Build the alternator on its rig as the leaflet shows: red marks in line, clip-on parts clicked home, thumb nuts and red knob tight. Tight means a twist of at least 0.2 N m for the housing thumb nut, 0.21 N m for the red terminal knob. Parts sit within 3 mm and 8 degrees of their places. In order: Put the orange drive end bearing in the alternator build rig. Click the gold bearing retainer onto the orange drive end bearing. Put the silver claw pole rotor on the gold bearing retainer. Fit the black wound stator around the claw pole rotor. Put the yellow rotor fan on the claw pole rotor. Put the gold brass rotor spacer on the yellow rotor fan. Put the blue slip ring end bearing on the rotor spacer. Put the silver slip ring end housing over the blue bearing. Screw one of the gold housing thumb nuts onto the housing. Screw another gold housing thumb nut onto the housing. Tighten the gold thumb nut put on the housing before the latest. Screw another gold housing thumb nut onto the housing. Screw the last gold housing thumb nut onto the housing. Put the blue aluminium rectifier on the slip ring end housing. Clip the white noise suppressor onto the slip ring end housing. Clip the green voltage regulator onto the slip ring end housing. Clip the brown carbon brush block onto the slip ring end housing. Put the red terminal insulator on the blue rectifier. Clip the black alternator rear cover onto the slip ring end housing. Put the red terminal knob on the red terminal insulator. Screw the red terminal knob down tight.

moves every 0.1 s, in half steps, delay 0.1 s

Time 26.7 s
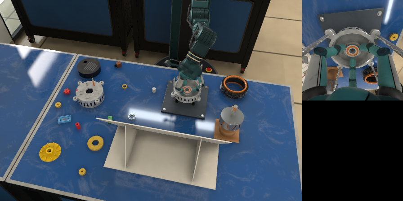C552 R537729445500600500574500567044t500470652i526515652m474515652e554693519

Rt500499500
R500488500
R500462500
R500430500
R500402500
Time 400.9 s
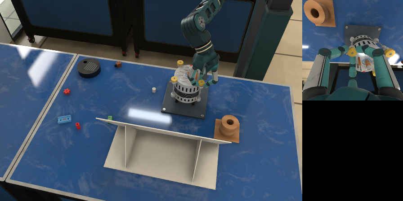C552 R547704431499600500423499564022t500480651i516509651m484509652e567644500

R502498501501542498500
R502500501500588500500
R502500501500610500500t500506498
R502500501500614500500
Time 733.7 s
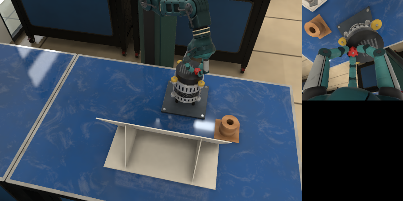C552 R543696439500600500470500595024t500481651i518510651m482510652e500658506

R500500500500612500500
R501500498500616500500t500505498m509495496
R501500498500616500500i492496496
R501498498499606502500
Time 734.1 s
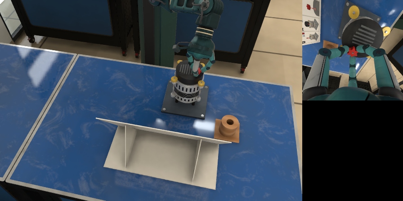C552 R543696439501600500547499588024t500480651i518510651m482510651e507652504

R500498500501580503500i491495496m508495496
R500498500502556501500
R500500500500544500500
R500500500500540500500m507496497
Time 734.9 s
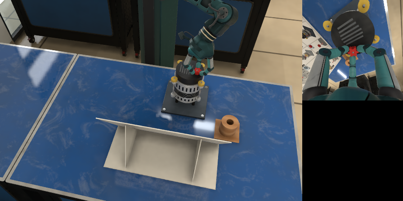C552 R543696439500600500596500529024t500480651i519511652m483510651e518624493

hold
Rm506497498
Rt500502499i496497498m503498499
R500500500500496500500t500499500i501500500m500500499
R500500500500482500500m499500500
R500500500500464500500
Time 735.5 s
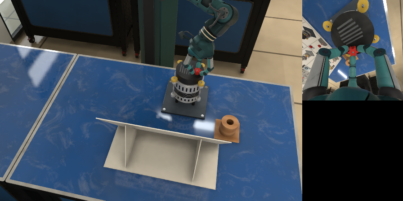C552 R543696439500600500595500530026t500479651i520511652m483510651e518623493

R499502502501456498500
R499500502500454500500
R499500502500450500500
R499502502500426500500
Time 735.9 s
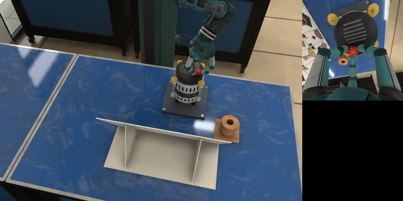C552 R543696439500600500583500556027t500478651i521512652m482510652e514638498

R499502502500402500500
R497500501500390500500
R497500501500386500500t500499501
R498500499498386499500t500502499i495497498m504497498
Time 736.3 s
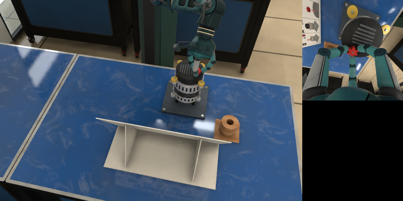C552 R543696439500600501532500595027t500478651i520512652m482510652e507652504

R498500499499394497500t500506498i491495496m509495496
R498500499499432497500t500507497i490494496m510494495
R498500499500482500500
R498500499502542501500
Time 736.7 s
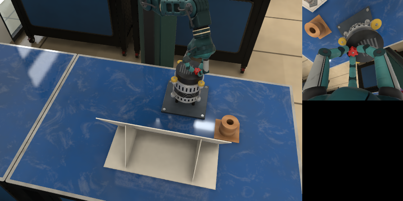C552 R543696439500600500464500593024t500480651i518511651m483510651e500658506

R498500499502590501500
R500500500500610500500i492496496
R501500498500614500500
R501500498500616500500
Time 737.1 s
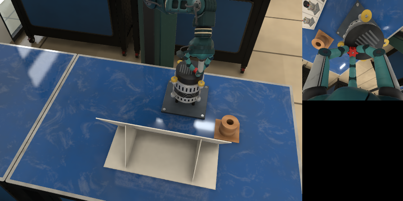C552 R543696439500600501514499599024t500480651i518510651m482510651e505655506

R501498498499610502500
R500498500499586502500
R500498500499558502500t500504499i493496497m507496497
R500498500500544500500t500505498i492495496m507496497
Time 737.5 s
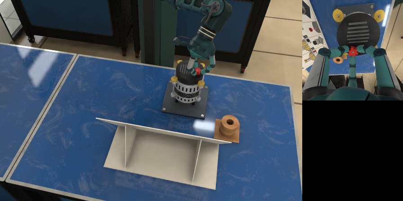C552 R543696439500600500574500567024t500480651i518511651m483510651e513642500

R500500500500542500500i491495496m508495497
R499500497502542501500
R498500499502534501500t500503499i495497498m504497498
Rt500501500i499499500m499500500
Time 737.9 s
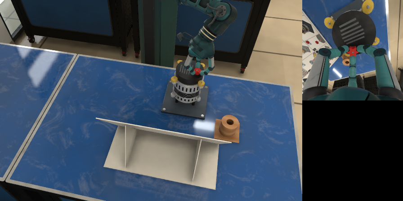C552 R543696439500600500593500536024t500480651i519511651m484509651e517628494

R499500502500496500500t500499500i500500499m498501500
R499500502500474500500
R501500503500460500500
R499500502500456500500i498499500
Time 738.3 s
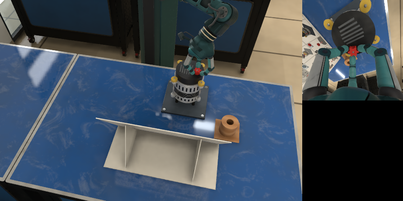C552 R543696439500600500593500537027t500478651i521512651m483510651e517629495

R499500502500454500500
R499500502500442500500
R500502500500416500500
R500502500500396500500
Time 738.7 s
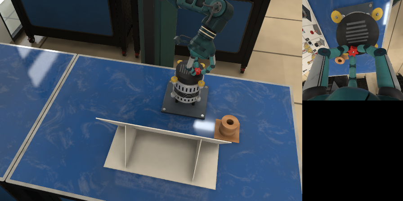C552 R543696439500600500574500568027t500478651i520511652m482510651e512643500

R497500501500388500500i498499499
R497500501500386500500t500498501i501501500m502499501
R498500499500386500500m498501501
R498500499498406499500t500502500i497498499m503499499
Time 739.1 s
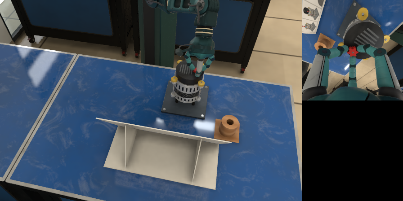C552 R543696439500600500514500599027t500478651i520511652m482511651e504655506

R498500499499450497500t500506498i492495497m507496496
R498500499501508498500t500508497i489494496m510494495
R498500499503564499500t500504498i492496497m508496496
R500500500502600501500t500502499i494497498m507496497
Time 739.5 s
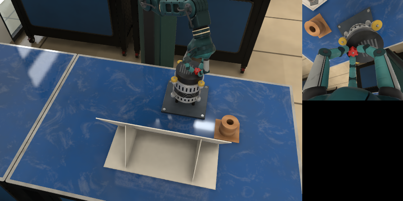C552 R543696439500600500467500594025t500480651i518510651m482511652e500658506

R502500501500612500500t500503499m508496497
R501500498499616502500t500504498i494496497m508495496
R501500498499616502500t500506498i492496496m509495496
R501498498499602502500m508495496
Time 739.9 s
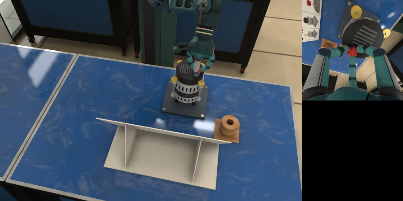C552 R543696439501600501542499591024t500480651i518510651m483510651e508651504

R498498499499574502500t500505498i491495496
R498498499502550501500m507496497
R500498500502542501500
R500498500500542500500
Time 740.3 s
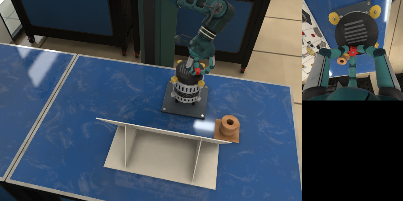C552 R543696439500600500584500554024t500480651i518511651m483510651e514638498

R500500500500540500500
R498500499500528500500
R499498502
hold
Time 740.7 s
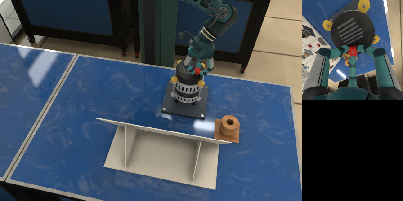C552 R543696439500600500595500530024t500479651i519511652m484509651e518625493

hold
Ri492495496m505497497
R500500500500496500500t500502499i497498498m502499499
R500500500500482500500t500499500i501500500m499500500
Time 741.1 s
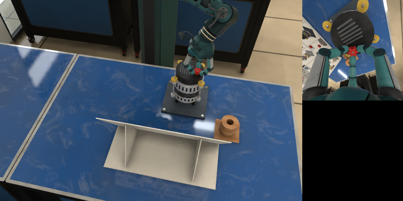C552 R543696439500600500596500529024t500479651i519511652m483510651e517625493

R500500500500466500500
R500500500500456500500
R499500502500454500500
R499500502500450500500
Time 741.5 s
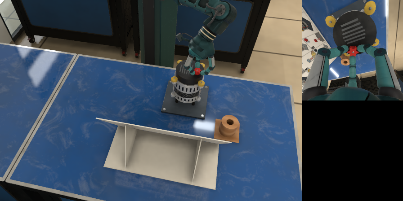C552 R543696439500600500587500549027t500478651i520512652m482510651e515636497

R500500500500426500500
R500500500500402500500
R497500501500388500500
R497500501500386500500t500498501i501501501m500500501
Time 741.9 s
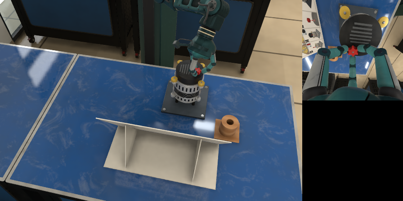C552 R544696439500600500551500586027t500478651i520512652m482510651e509649503

R497500501500386500500t500499501i499499500
R498500499498394499500t500503499i495497498m505497498
R498500499499432497500t500507497i490494495m509495495
R498500499501484498500t500507497i490494496m510494495
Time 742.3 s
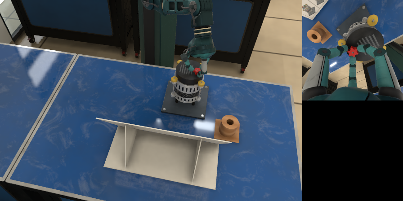C552 R543696439499600500472500596027t500478652i519511652m482511652e501658506

R498500499502544501500i491495496
R498500499502588501500
R500500500500610500500
R500500500500614500500
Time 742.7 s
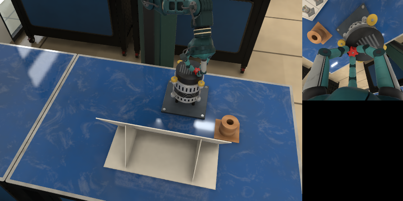C552 R543696439500600501493499600024t500480651i518510651m483510652e503656506

R501500498499616502500
R501500498499610502500t500504499i494497498m507496497
R499498497499584502500t500505498i493496497m508495496
R498498499500558500500t500504498i493496497m506496497
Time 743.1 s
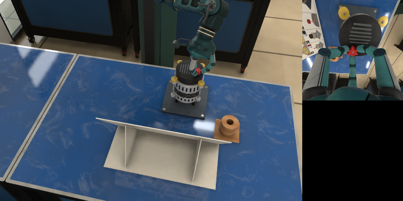C552 R543696439500600500568500573024t500480651i519511651m483510651e511645501

R500500500500544500500t500505498i492495496m507496496
R500500500500542500500i491495496m508495496
R501500498502542501500
R500500500502534501500t500503499i495497498m504497498
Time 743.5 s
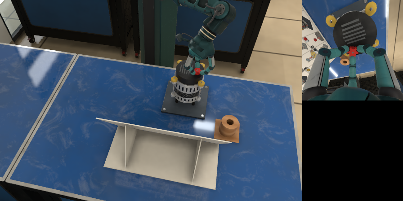C552 R543696439500600499590500543024t500480651i519511652m483510651e515634496

R499498502500518500500t500501500i499499500m499500500
R499500502500496500500t500499500i500500499m498501501
R499500502500474500500i500500499m499501500
R501500503500460500500t500500499
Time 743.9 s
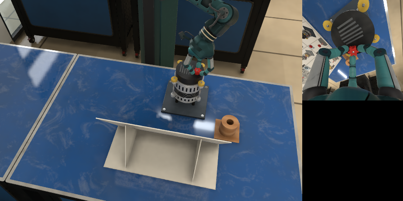C552 R543696439500600500595500531026t500479652i521512652m483510651e518625493

R499500502500456500500
R499500502500454500500i499499500
R499502502500442500500t500501500
R500502500500416500500
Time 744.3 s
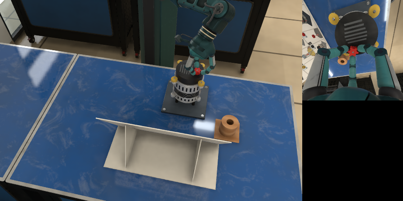C552 R543696439500600500584500555027t500478651i520512651m482510651e514639499

R500500500500396500500
R497500501500386500500
R497500501500386500500t500497501i501501500m502499501
R497500501500386500500m498501501
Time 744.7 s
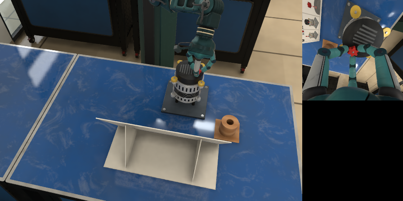C552 R543696439500600500524500597027t500479651i520512652m482510651e506653505

R498500499498408499500t500501500i496498499m503499499
R498500499499450497500t500506498i492495497m507496496
R498500499501506498500t500508497i489494496m510494495
R498500499503564499500
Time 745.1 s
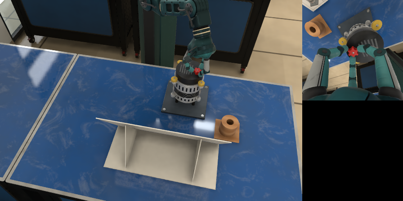C552 R543696439500600499462501593026t500479651i519511651m482511652e500659506

R500500500502600501500
R502500501500614500500i493496497
R503500499499616502500
R501500498499616502500
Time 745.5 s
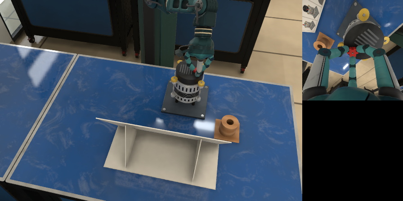C552 R543696439501600501522499598024t500480651i518510651m482510651e505654505

R501498498499602502500
R498498499499574502500
R500498500501552503500
R500498500502544501500i491495495m507496497
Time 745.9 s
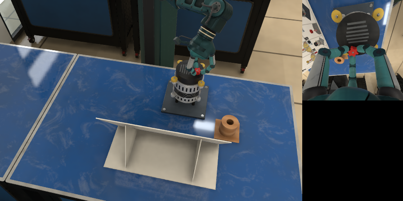C552 R543696439500600500580500561024t500480651i519511652m483510651e513641499

R500498500500542500500
R498500499500540500500
R497500501500528500500
R498498503
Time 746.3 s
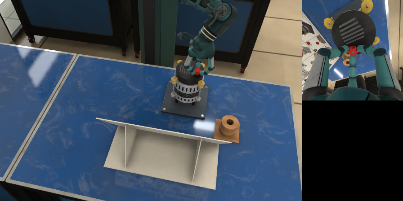C552 R543696439500600500594500534024t500480651i519511651m484509651e517628494

hold
hold
Ri492495497m505497498
R500498500502498501500t500502499i497498499m502499499
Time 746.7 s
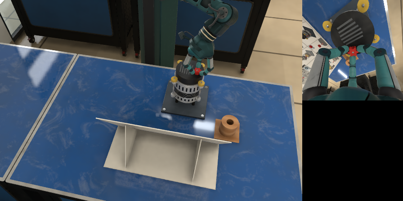C552 R543696439500600499596500529024t500480651i519511651m484509651e517626493

R500500500500482500500t500499500i501500500m500500499
R500500500501464498500m500500499
R499500502500456500500m500500501
R499498502500454500500t500501500m501500501
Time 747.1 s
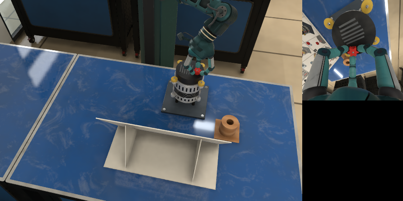C552 R543696439500600500593500537026t500479651i520512652m483510651e516632496

R499500502500450500500m501499500
R499502502500426500500
R499502502500402500500i499499500m502499499
R499500502500388500500
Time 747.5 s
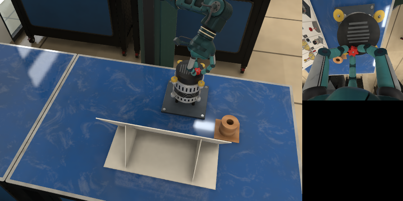C552 R544696439500600500567500574027t500479651i520512651m483510652e511645501

R497500501500386500500t500499501i500500501m501500500
R497500501498386499500t500502499i496498498m504497498
R498500499499394497500t500506498i492495496m509495496
R498500499499432497500t500507497i491495496m510494495
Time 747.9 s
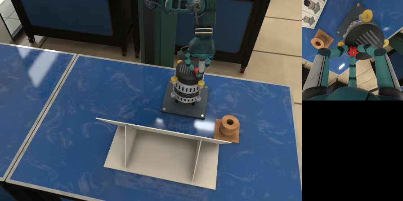C552 R544696439499600500501500600028t500478652i520512652m482510652e503657506

R499500497500482500500
R498500499502542501500
R498500499501590498500
R498500499500610500500
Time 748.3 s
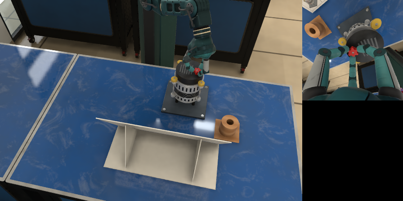C552 R543696439499600500474500597024t500480651i518511651m483510651e501658506

R498500499500614500500
R500500500500616500500
R501498498499610502500
R499498497499584502500
